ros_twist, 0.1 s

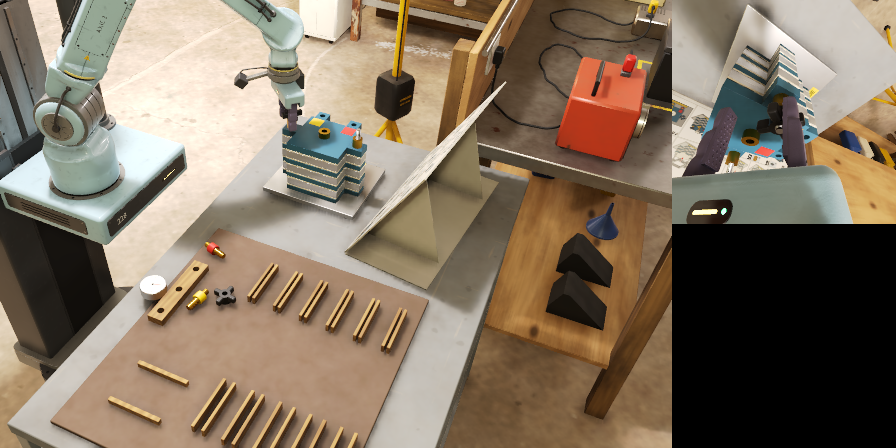R 444 240 180, 0 -1 -100, -72 69 -1, 50. Base. Camera 1027 -869 962, -28 69 -66, 91 40 4

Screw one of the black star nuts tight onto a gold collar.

twist: {linear: {x: 0.002, y: 0.012, z: 0.002}, angular: {x: -0.07, y: 0.01, z: 0.71}}
gripper: {position: 0.050}
cmd_vel: {linear: {x: 0.000, y: 0.000}, angular: {z: 0.00}}
